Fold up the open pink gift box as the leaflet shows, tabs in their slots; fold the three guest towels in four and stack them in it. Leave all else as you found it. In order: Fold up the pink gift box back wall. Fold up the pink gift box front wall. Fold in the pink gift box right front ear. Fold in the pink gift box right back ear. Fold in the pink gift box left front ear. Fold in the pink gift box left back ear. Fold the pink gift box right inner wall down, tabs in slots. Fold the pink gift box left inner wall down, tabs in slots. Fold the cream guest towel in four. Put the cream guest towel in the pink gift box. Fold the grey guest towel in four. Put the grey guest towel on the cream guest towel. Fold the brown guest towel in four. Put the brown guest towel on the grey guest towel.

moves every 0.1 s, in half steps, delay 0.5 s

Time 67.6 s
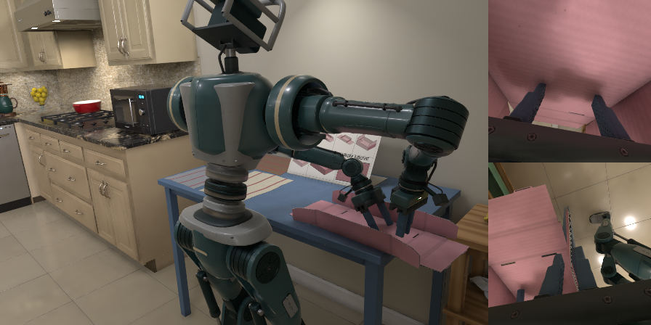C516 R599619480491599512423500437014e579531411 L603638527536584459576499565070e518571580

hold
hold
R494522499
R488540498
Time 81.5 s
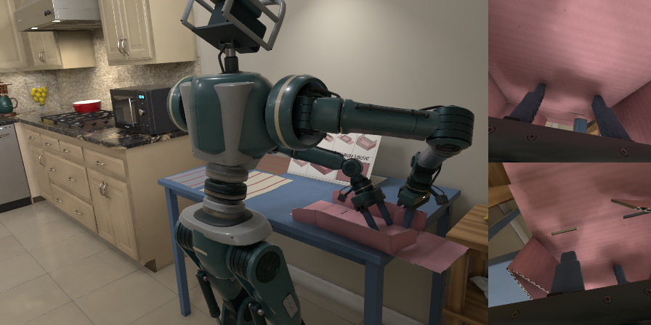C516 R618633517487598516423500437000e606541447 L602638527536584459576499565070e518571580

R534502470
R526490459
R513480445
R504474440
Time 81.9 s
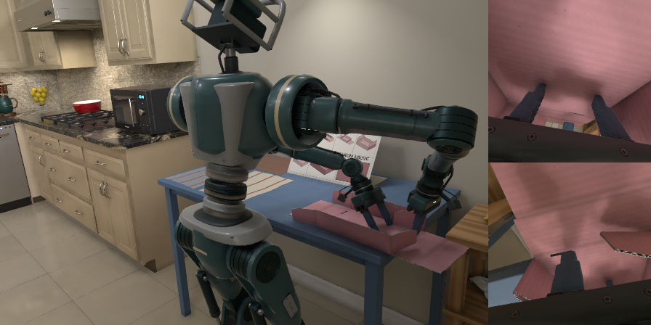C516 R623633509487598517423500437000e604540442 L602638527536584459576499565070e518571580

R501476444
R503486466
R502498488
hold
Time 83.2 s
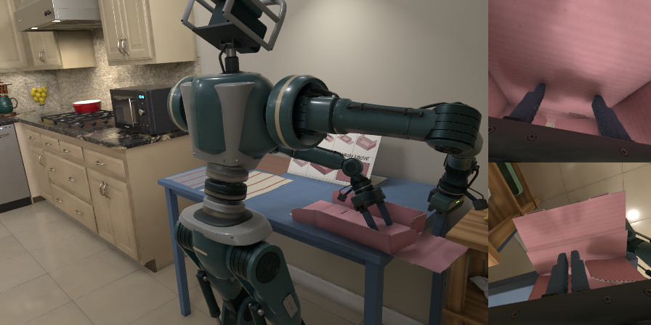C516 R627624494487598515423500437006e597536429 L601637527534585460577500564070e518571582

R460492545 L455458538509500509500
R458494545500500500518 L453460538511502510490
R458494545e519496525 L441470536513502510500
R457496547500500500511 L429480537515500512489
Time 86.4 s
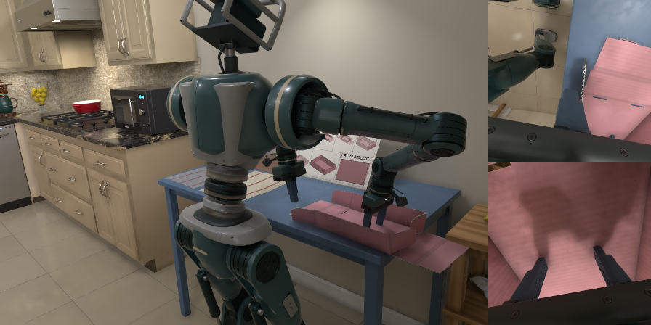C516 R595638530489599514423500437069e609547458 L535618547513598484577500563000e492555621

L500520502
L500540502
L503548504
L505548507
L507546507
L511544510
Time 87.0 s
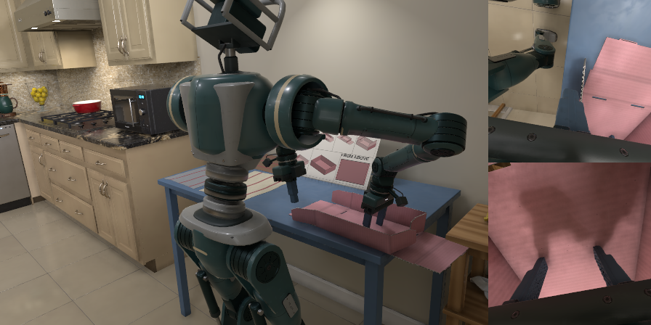C516 R595638530489599514423500437069e609547458 L535620547513598484577500563000e492556621

L519528521
L526510534e497486510
L529506536500498500500
L528508534
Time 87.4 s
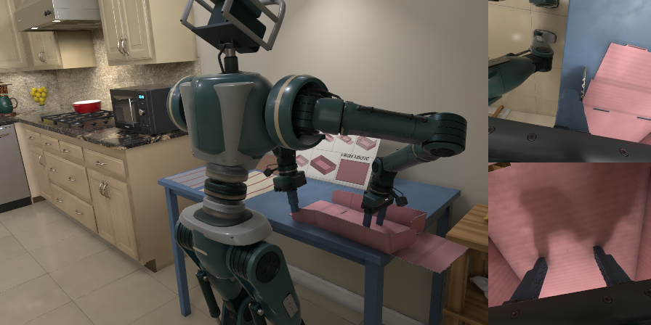C516 R595638530489599514423500437069e609547458 L535631549513598484577500563000e491561620

L528510530
L532508531
L539508525
L546506516
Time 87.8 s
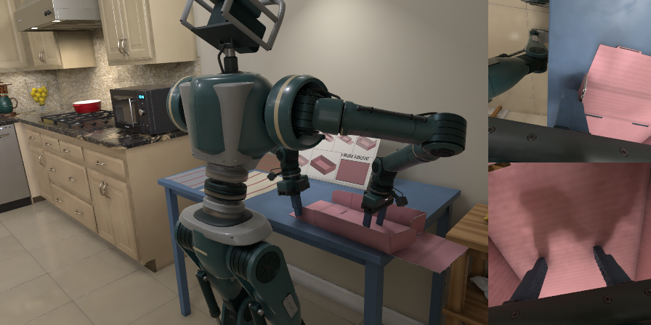C516 R595638530489598514423500437069e609547458 L541632554514598483578500563000e490560621

L550504507
L555504497
L552500487
L547500480
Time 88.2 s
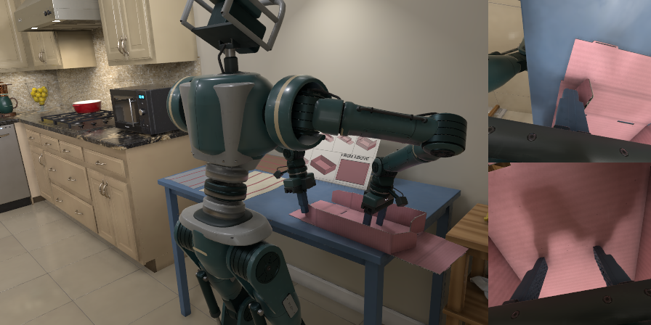C516 R595638530489599514423500437069e609547458 L547633558513598483577500563000e491559621

L542500473
L536500471
L528500469
L522500469e528498473
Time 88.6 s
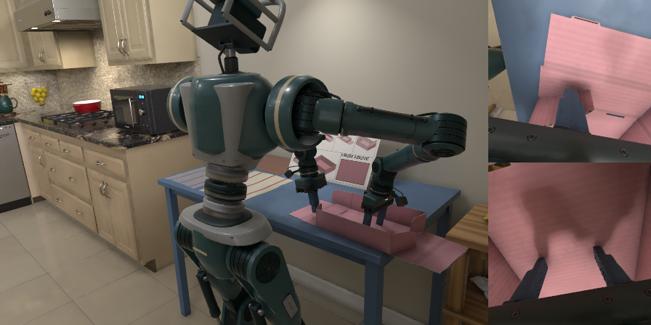C516 R595638530489599514423500437069e609547458 L558633557513598484577500564000e498559616

L519500466
L514502468
L506502469
L504500470
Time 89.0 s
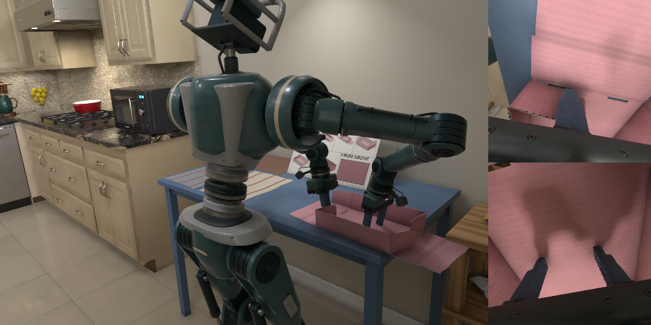C516 R595638530489599514423500437069e609547458 L564633552513598484577500564000e505560610

L501500474
L501502478
L498502482
L498502486
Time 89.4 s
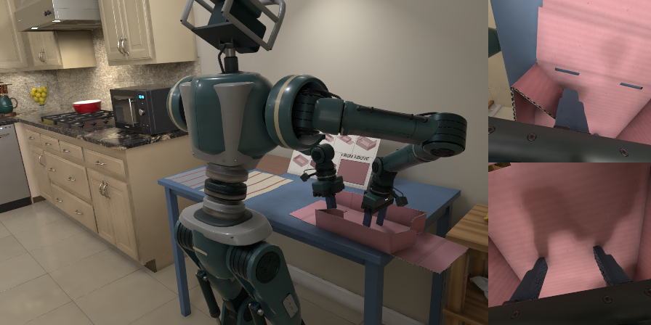C516 R595638530489599514423500437069e609547458 L567633544513598484577500564000e509561605

hold
hold
hold
hold
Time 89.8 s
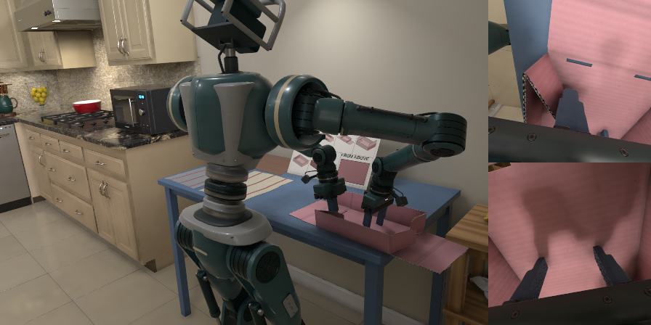C516 R595638530489599514423500437069e609547458 L567633540513598484577500564000e511561602

hold
hold
hold
hold
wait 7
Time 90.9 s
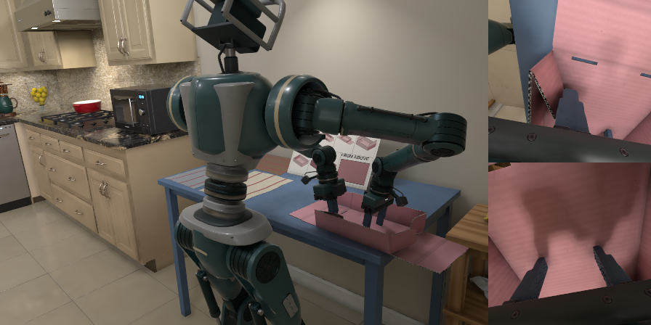C516 R595638530489599514423500437069e609547458 L567633539513598484577500564000e511562602

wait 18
L504502513
L506502527
L503502541
L498502546
L490500545
L484502544
L477502539
L471502536e474488531
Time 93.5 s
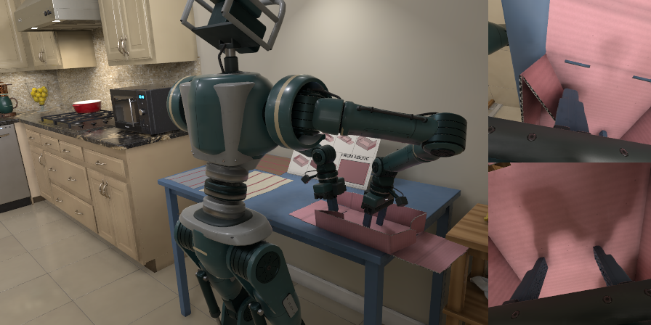C516 R595638530489599514423500437069e609547458 L567633544513598484577500564000e509561604

L470502528
L476498525
L494488531
L515476542
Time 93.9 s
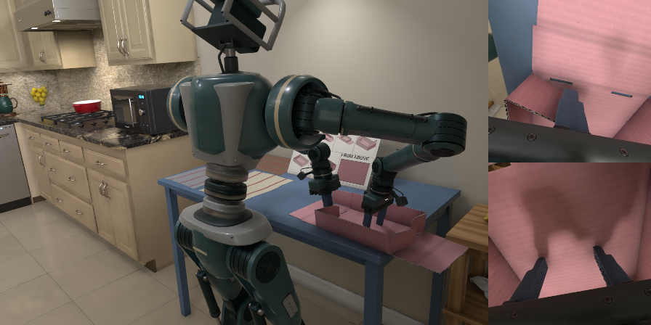C516 R595638530489599514423500437069e609547458 L562633554514598484577500564000e503560611

L526470548
L528468548
L528470546
L532468545
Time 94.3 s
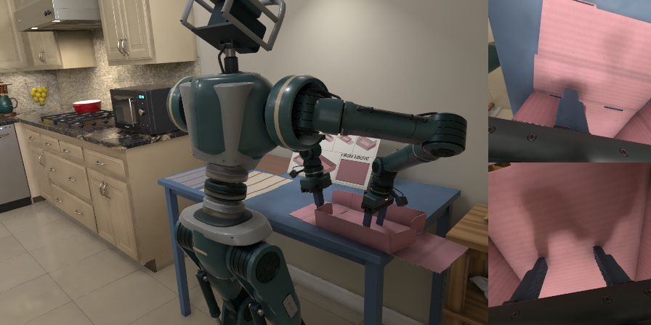C516 R595638530489599514423500437069e609547458 L558632559514598484577500564000e498558616

L535468543
L535468539
L521482523
L509494509
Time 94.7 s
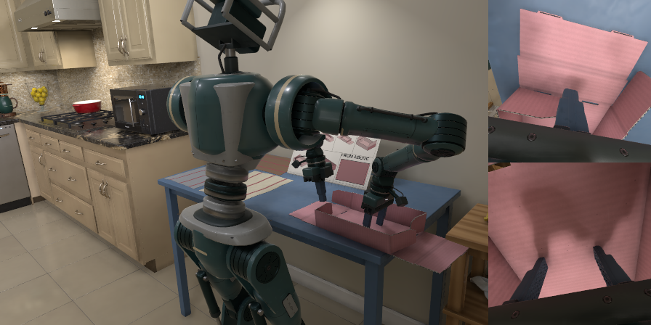C516 R595638530489599514423500437069e609547458 L564625569513598484577500564000e497553619

hold
hold
hold
hold
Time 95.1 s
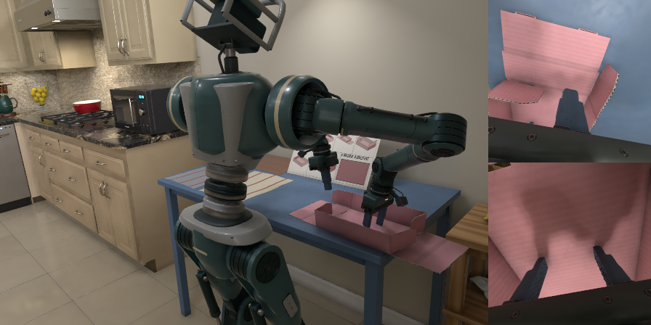C516 R595638530489599514423500437069e609547458 L570619577513598484577500564000e498550620

L502504500
hold
hold
L500502500
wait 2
L535504529
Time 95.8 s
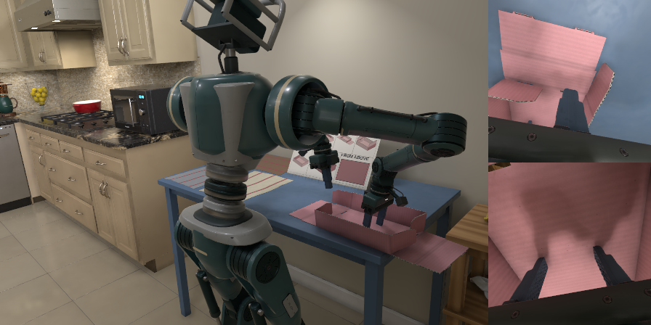C516 R595638530489599514423500437069e609547458 L570619577513598484577500564000e498550620

L569508558e533498476
L584508568
L576510563
L544530536
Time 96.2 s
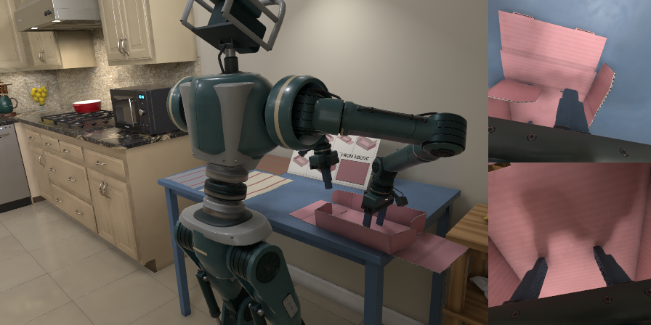C516 R595638530489599514423500437069e609547458 L570619577513598484577500564000e498550620

L511552510
L495562495
L491558493
L481536487
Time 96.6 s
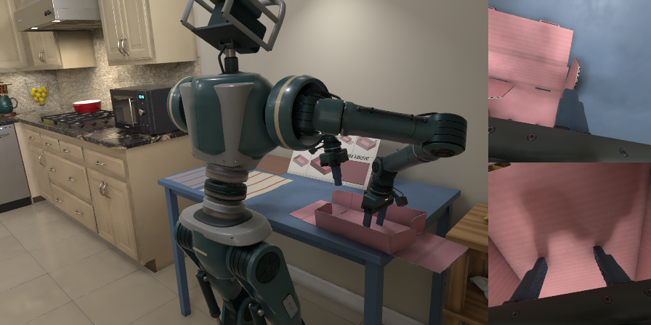C516 R595638530489599514423500437069e609547458 L584621590513598484577501564000e506551613

L470514482e479500519
L464508479e477494523
L466510481
L471510478
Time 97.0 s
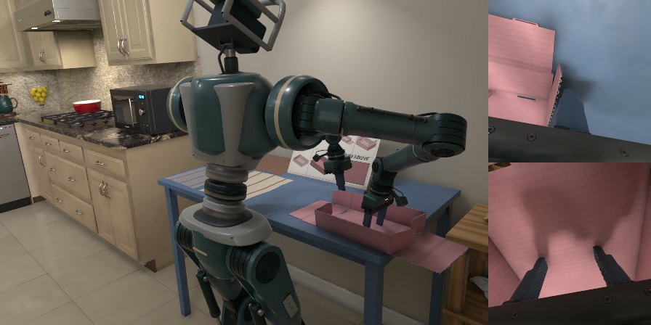C516 R595638530489599514423500437069e609547458 L584632591513598484577500564000e507557610

L473512472
L474512466
L479510461
L485508458
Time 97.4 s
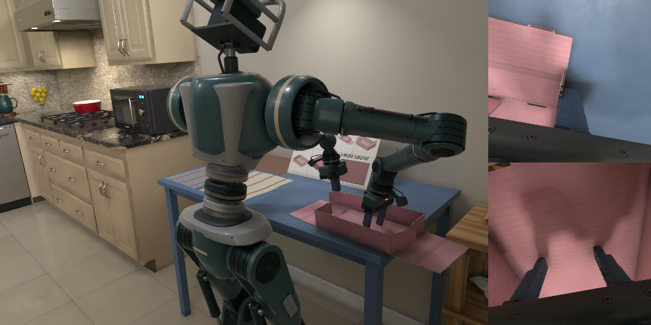C516 R595638530489598514423500437069e609547458 L579632586514598484577500564000e502556614

L496504453
L506500452
L512500453
L518500456e527498475
